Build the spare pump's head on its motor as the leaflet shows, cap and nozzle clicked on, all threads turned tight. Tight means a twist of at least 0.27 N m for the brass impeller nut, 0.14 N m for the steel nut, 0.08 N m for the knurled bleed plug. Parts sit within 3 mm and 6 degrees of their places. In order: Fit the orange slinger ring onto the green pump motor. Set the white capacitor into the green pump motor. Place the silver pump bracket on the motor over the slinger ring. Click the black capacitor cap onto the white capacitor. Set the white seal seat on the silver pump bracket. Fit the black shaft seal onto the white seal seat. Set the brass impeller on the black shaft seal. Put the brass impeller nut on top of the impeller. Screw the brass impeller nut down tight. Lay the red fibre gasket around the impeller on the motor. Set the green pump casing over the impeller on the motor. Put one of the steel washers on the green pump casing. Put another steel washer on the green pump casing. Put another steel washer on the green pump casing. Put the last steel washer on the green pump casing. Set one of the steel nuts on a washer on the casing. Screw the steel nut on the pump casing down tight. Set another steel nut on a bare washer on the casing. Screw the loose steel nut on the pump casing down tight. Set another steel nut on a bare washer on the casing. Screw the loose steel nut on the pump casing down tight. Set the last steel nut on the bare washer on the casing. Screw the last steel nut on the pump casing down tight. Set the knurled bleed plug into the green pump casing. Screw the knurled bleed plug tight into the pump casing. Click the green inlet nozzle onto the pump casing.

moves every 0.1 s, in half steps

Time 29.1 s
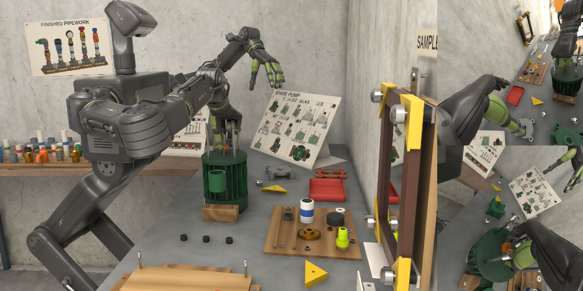C514 R500573529500600499537501593024t515526624i523564626m506566625r490543556l478542551e462539440 L537536595491597477443514581096t515512623i521394624m504394625r487393622l472396602e488532676

R498524498
R498514500
R498506500
hold
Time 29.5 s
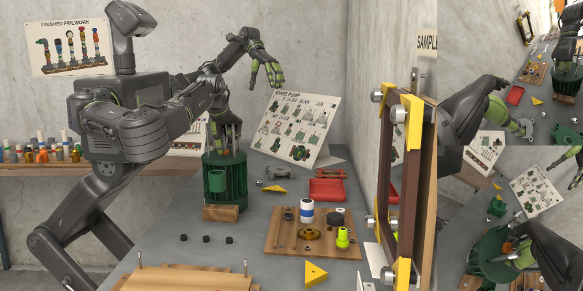C514 R500576530500600499537501593024t515526624i523564626m506566625r490543556l478542551e462542440 L537536595491597477443514581096t515512623i521394624m504394625r487393622l472396602e488532676

R498498498
hold
Rt501506499i500497499m500497499
Rt500502500i500499500m500499500
Rt500499500i500501500m500501500
Rt500497500i500503500m500503500
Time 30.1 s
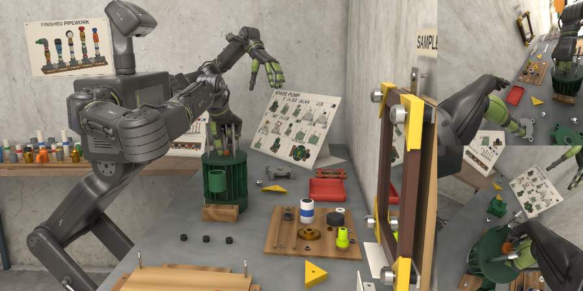C514 R500576529500600499537501593027t514524624i524565626m506567625r490543556l478542551e462542440 L537536595491597477443514581096t515512623i521394624m504394625r487393622l472396602e488532676

Rt500495500i500505500m500505500
Rt500494500i500509500m500507500r500500503l500498504
Rt500498500i500507500m500505500r500499504l500499503
Ri500504500r500498507l501498506
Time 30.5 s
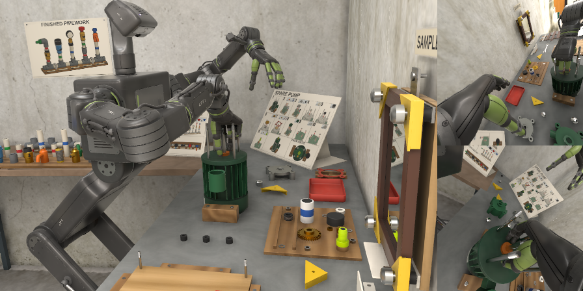C514 R500576529500600499537501593039t514520624i524574626m506573625r490542559l478540554e462542440 L537536595491597477443514581096t515512623i521394624m504394625r487393622l472396602e488532676

R498496498l501499504
R498482498r500500503l500500503
R498462498r500500502l500500502
R496436500r500500502
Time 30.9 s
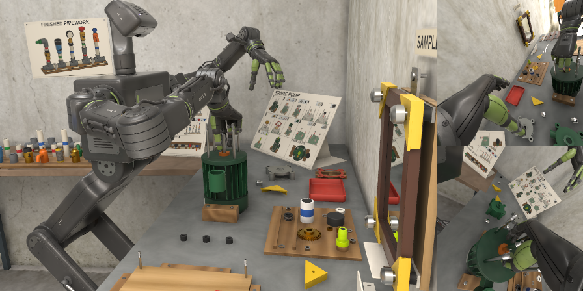C514 R500571529500600499537501593038t515520624i524574626m506574625r490541564l478540558e462540440 L537536595491597477443514581096t515512623i521394624m504394625r487393622l472396602e488532676

R496414500i500499500r500499503
R496402500r500500502l501500501
R502404496t500494500i500505500m500506500r500500501
R527422480500506500500i500506500
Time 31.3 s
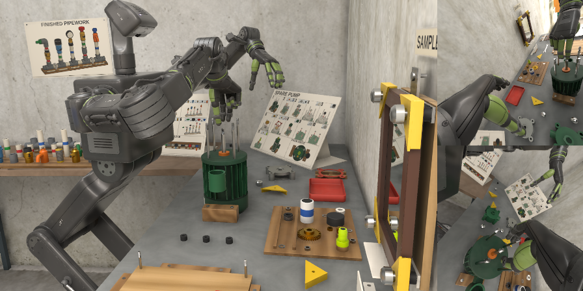C514 R501551529500600499537501593043t514518624i524576626m507576625r490541566l479539559e464530442 L537536595491597477443514581096t515512623i521394624m504394625r487393622l472396602e488532676

R556446465500516500500e500468506
R583472449500526500500e498480502
R597498441500534500500
R601526438500540500500
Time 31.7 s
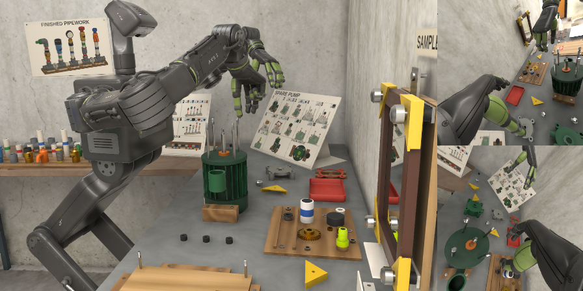C514 R520547518499600499556501583049t514515624i524579626m507579625r490541566l479539559e464526443 L537536595491597477443514581096t515512623i521394624m504394625r487393622l472396602e488532676

R597550443500544500500
R583574451500546498500
R572590456500546498500
R566598458500544498500e504534500
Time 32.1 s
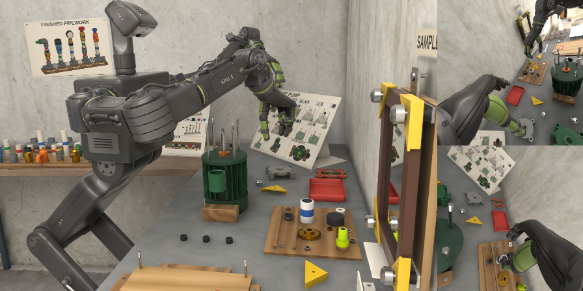C514 R537564507499600499580501560050t514515624i524579626m507579625r490541566l479539559e465532443 L537536595491597477443514581096t515512623i521394624m504394625r487393622l472396602e488532676

R564600462500542498500e506532504
R564600462500538498500
R562600463498534500500
R550586469500528500500
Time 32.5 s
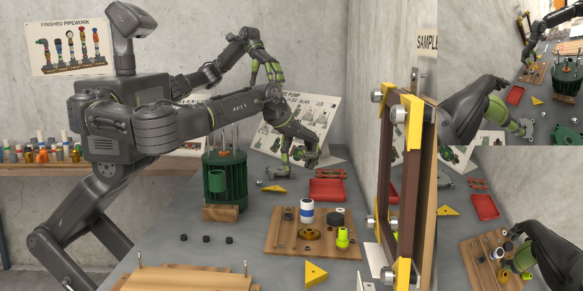C514 R550582500498600499592502539050t514515624i524579626m507579625r490541566l479539559e468540445 L537536595491597477443514581096t515512623i521394624m504394625r487393622l472396602e488533676

R537574478500520498500
R519558487
R506540496
R500520498
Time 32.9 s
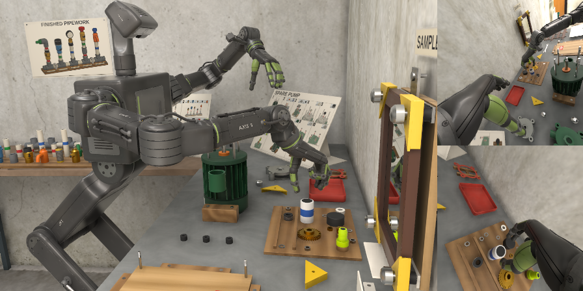C514 R555596497499600499595502531050t514515624i524579626m507579625r490541566l479539559e469546447 L537536595491597477443514581096t515512623i521394624m504394625r487393622l472396602e488533676

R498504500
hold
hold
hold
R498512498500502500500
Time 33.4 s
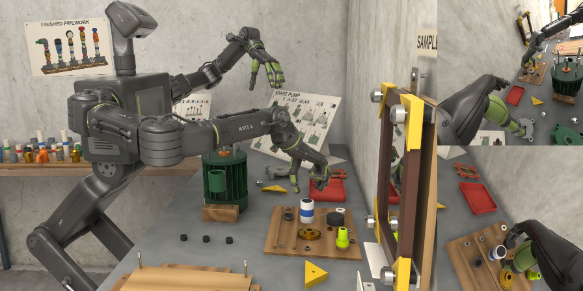C514 R555596497499600499595501531050t514515624i524579626m507579625r490541566l479539559e469547447 L537536595491597477443514581096t515512623i521394624m504394625r487393622l472396602e488533676

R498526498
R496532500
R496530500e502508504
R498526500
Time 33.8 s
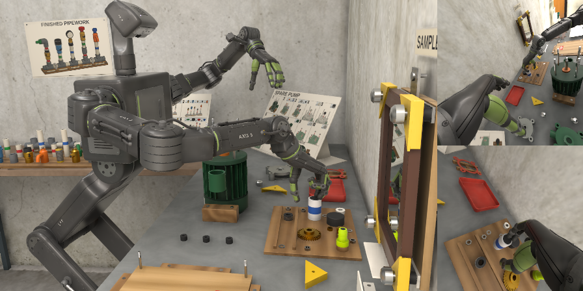C514 R555602497499600499595501530049t514515624i524579625m506579625r490541566l479539559e469549447 L537536595491597477443514581096t515512623i521394624m504394625r487393622l472396602e488533676

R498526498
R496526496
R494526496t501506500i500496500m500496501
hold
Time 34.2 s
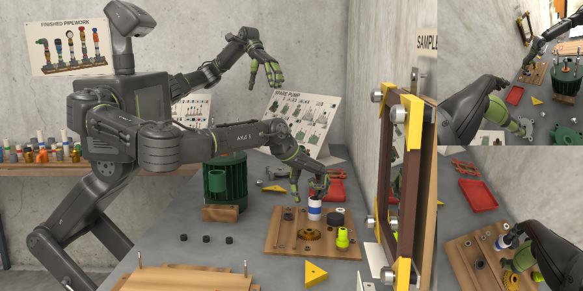C514 R556603497502600500595498530044t515517624i524576625m506577625r490541566l479539559e469550447 L536536595491597477443514581096t515512623i521394624m504394625r487393622l472396602e488533676

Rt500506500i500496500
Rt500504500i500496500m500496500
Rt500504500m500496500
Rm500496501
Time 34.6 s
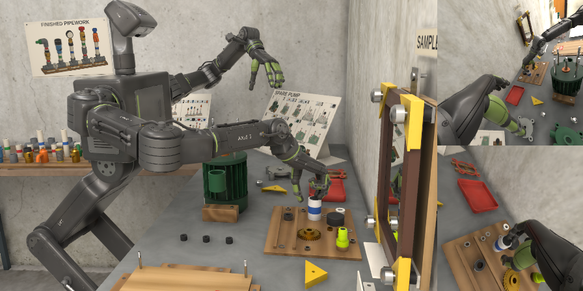C514 R556603497502600500595498530036t515523624i524574625m506574625r490541566l479539559e469550447 L536536595491597477443514581096t515512623i521394624m504394625r487393622l472396602e488533676

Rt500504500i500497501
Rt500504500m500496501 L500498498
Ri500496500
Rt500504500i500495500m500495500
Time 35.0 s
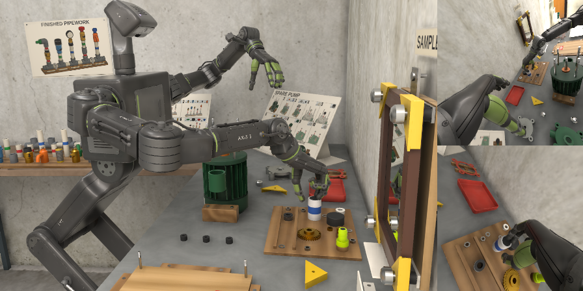C514 R556603497502600500595498530031t515527624i523574625m506571625r490541566l479539559e469550447 L536536595491597477443514581096t515512623i521394624m504394625r487393622l472396602e488532676

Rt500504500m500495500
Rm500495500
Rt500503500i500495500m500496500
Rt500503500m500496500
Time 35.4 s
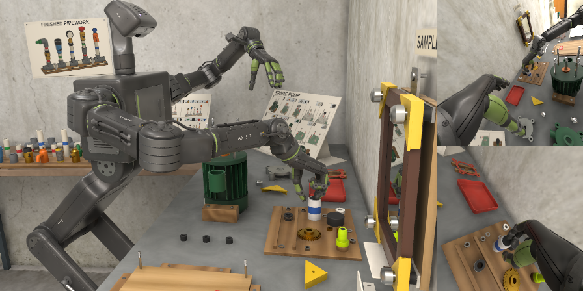C514 R556603497502600500595498530024t515531624i524574626m506566625r490541566l479539559e469550447 L536536595491597477443514581096t515512623i521394624m504394625r487393622l472396602e488532676

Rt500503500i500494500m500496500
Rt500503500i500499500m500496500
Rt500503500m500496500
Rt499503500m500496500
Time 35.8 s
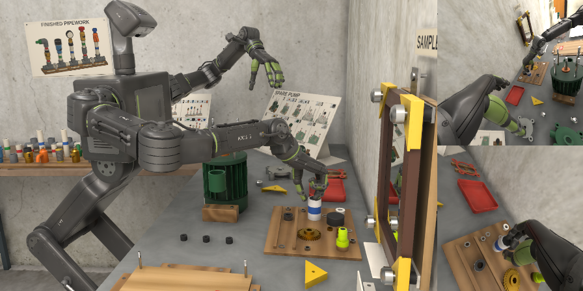C514 R556603497502600500595498530019t516534624i524574625m506561625r490541566l479539559e469550447 L536536595491597477443514581096t515512623i521394624m504394625r487393622l472396602e488532676

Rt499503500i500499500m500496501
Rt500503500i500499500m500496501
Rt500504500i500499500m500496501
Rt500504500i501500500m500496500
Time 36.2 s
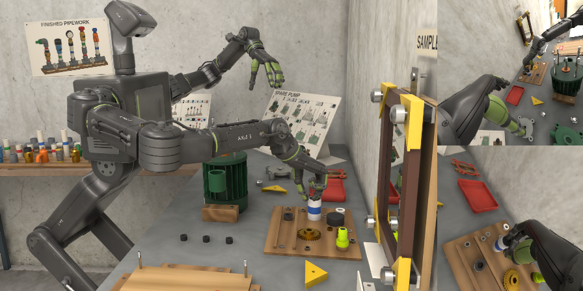C514 R556603497502600500595498530013t515537624i523574625m506557625r490541566l479539559e469550447 L536536595491597477443514581096t515512623i521394624m504394625r487393622l472396602e488532676

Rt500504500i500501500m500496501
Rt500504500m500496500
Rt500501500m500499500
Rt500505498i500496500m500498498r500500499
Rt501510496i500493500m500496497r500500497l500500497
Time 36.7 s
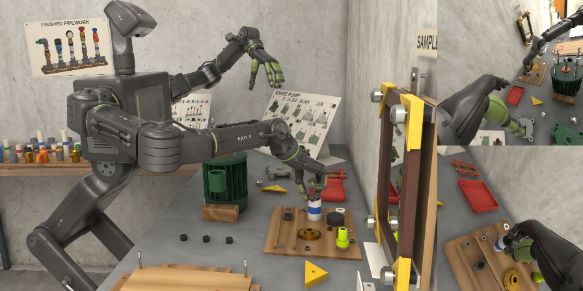C514 R556603497502600500595498530007t515542624i523575624m506553625r490541566l479539559e469550447 L536536595491597477443514581096t515512623i521394624m504394625r487393622l472396602e488533676

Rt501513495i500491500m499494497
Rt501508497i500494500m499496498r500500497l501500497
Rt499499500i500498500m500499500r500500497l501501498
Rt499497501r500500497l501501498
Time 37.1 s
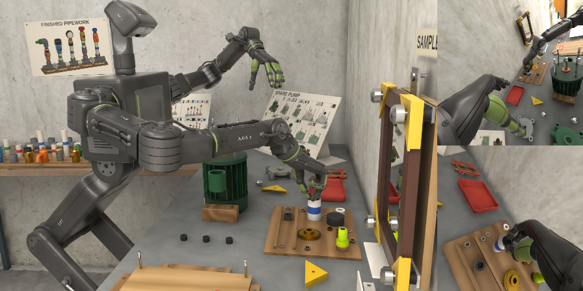C514 R556603497502600500595498530000t517548622i524574625m506552624r490541563l479539556e469550447 L537536595491597477443514581096t515512623i521394624m504394625r487393622l472396602e488533676

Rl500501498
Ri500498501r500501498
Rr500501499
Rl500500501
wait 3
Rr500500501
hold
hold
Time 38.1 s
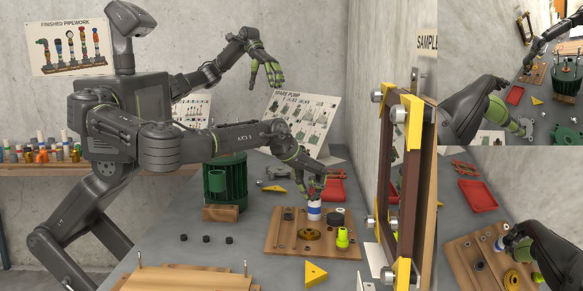C514 R556603497502600500595498530004t516544623i524574625m506552625r490541561l478541555e469550447 L536536595491597477443514581096t515512623i521394624m504394625r487393622l472396602e488532676

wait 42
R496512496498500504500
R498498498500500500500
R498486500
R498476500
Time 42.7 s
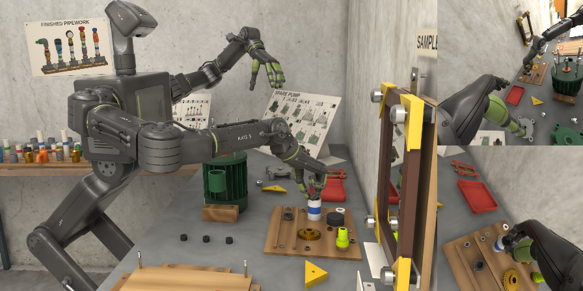C514 R556601497502600501595498530003t516544623i524572625m506552625r490541561l478541555e468550447 L537536595491597477443514581096t515512623i521394624m504394625r487393622l472396602e488533676

R498474502t499493501i500501500m500506501r500500501l500499501
R498484502t498480502i500505500m500518502r500500502l501499503
R500490500t499472501i500507500m501525501l500499504
R502492500t499476500m500522500r500500502l501499503
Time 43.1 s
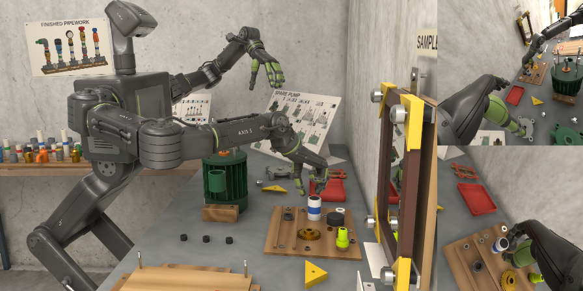C514 R556599498502600500595498530028t515528625i524576625m507567626r490541563l479539557e469548447 L537536595491597477443514581096t515512623i521394624m504394625r487393622l472396602e488533676

R502492500r500500502l500500502
R504494502500500502500
R506498504r500500502
R506500506498500502500
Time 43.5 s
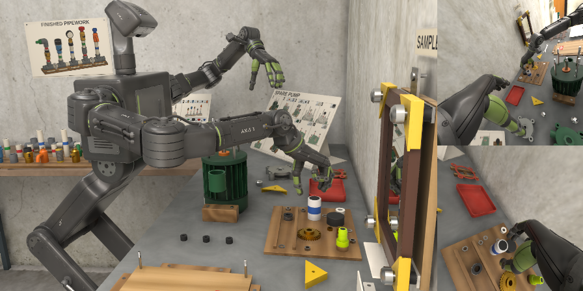C514 R558598498501600500595499530050t515514624i524579625m506580625r490541565l479539559e470548448 L537536595491597477443514581096t515512623i521394624m504394625r487393622l472396602e488533676

R506500506r500499501
R506498504r500499501
R506500504500500500500
R504500504500500502500
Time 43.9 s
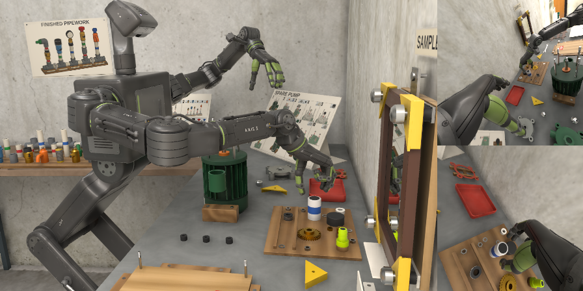C514 R559598500500600499595500530051t515514624i524579625m506580625r490540566l479539559e472548450 L537536595491597477443514581096t515512623i521394624m504394625r487393622l472396602e488533676

R504500504498500502500
R504498502
R502498502
hold
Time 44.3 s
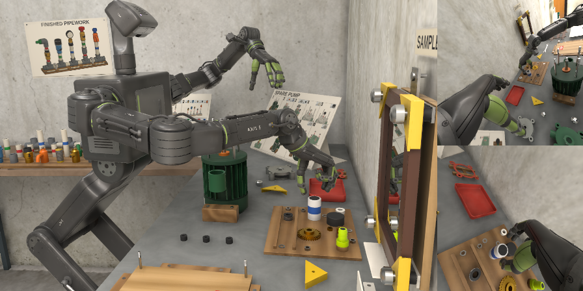C514 R560598500499600498595501530051t515514624i524579625m506580625r490540566l479539559e474548452 L537536595491597477443514581096t515512623i521394624m504394625r487393622l472396602e488533676

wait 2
R500508500
R500518500
R500524500
R500524500
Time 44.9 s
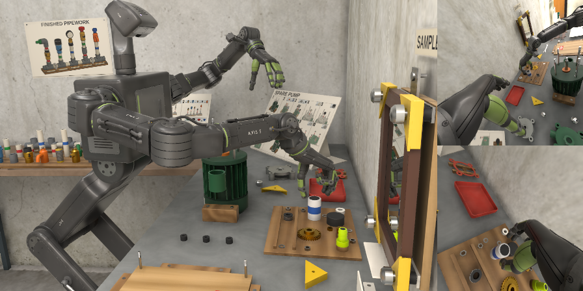C514 R561602500499600498595502530051t515514624i524579625m506580625r490540566l479539559e474549453 L537536595491597477443514581096t515512623i521394624m504394625r487393622l472396602e488533676

R498522500
R498518498
R498508498
hold
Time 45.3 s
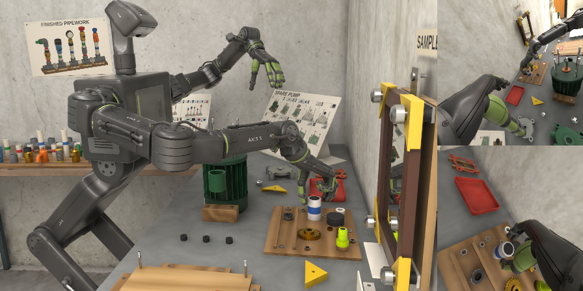C514 R561606500499600498595502530051t515514624i524579625m506580625r490540566l479539559e474552453 L537536595491597477443514581096t515512623i521394624m504394625r487393622l472396602e488533676

R498498500
Rt500505500i500495500m500495500
hold
Rt500505500i500495500m500495500
Rt500504500i500495500m500495500
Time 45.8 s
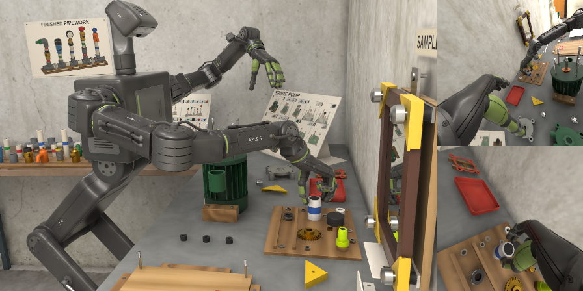C514 R561606500499600498595501530042t515518624i524575625m506575625r490540566l479539559e474552453 L537536595491597477443514581096t515512623i521394624m504394625r487393622l472396602e488533676

Rt500504500i500495500m500495500
Ri500495500m500495500
Rt500504500i500495500m500495500
Rt500504500i500495500m500495500
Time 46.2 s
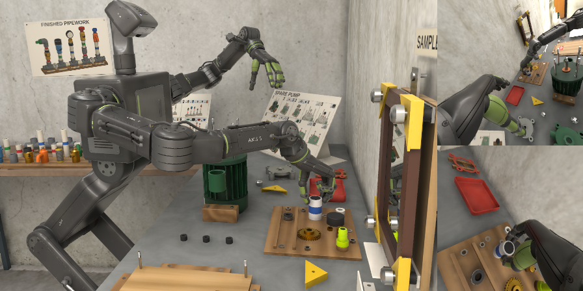C514 R561606500499600498595501530033t515521624i524569625m506570625r490540566l479539559e474552453 L537536595491597477443514581096t515512623i521394624m504394625r487393622l472396602e488533676

Rt500504500i500495500m500495500
Rt501503499i500499499m500498499
Rt501509498i499497499m500497498r500500498l500500499
Rt502514497i499495499m500495498r500500497l500500497
